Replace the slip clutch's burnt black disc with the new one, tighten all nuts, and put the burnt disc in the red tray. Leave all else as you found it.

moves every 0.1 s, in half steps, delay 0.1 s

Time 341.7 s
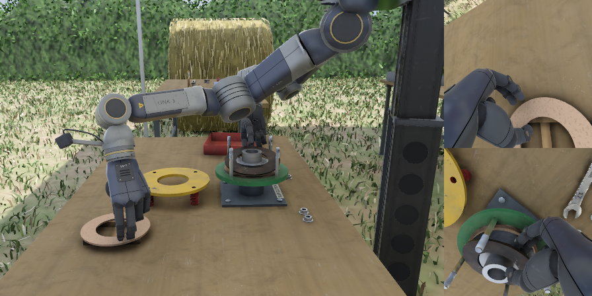C515 R521569513503533406499595533020t515529624i523564625m506564625r490540566l478539560e562539616 L449589431490598519456478587039t515480624i524426625m506425625r490460566l478461560e509532488

R502498500
hold
hold
R503500503494500501500t500505500i500496500m500496500 L504512501
R503502503490500500500 L504526499
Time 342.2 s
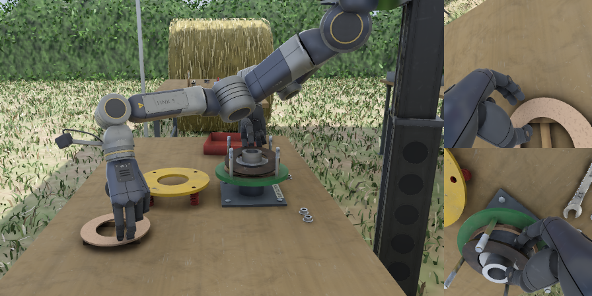C515 R521569513503532405499595532020t515529624i523564625m506564625r490540566l478539560e562539616 L449589431490598519456478587039t515480624i524426625m506425625r490460566l478461560e509532488

R503500503487500499500t500505500i500496500m500495500 L504530499
R501500504490500500500t500504500i500495500m500495500 L502526500
R501500504494500499500t500504500i500495500m500495500 L502516500
R503498505496500499500t500504500i500495500m500495500
R503498505t500504500i500495500m500495500
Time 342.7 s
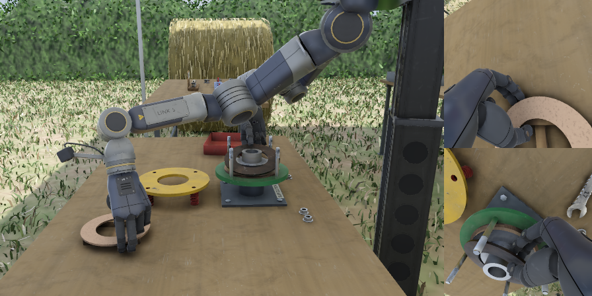C515 R521569514503524403500597524005t515537624i523557626m506557625r490540566l478539560e568542617 L449595431490598519456478587039t515480624i524426625m506425625r490460566l478461560e510534486

Rt500504500i500494500m500495500 Li500499500
R500498502t500505498i500497498m500497498
Rt501516493i498493496m499493495r500500497l501500498
Rt503526488i497490495m499489493
Rt503527487i497488494m499488493r500500497l501501497
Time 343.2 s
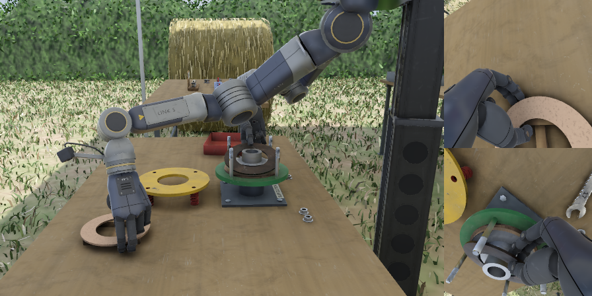C515 R521569514503523403500597523000t515540624i524554625m506554625r490540565l479539559e569542617 L449595431490598519456478587039t515480624i524426625m506425625r490460566l478461560e510534486

R502496501498500500500i497487494r500500497 Lt500496500i500503500m500504500
R503486503495496503500t503525488l501500498 L504498499502500501500t500489500i500511500m500511500
R501472506491494506500r500500497l500500498e504494509 L505498497t501498500i500501500m500501500
R501454504491496504500i498487495r500500497l500500498e495488512 L505498495505500503500t501495499i500500499m500500499r500500499l501500499
R503440503e486484510 L504500493507500502500t501495498i500499499m500499499r500500498l501500498
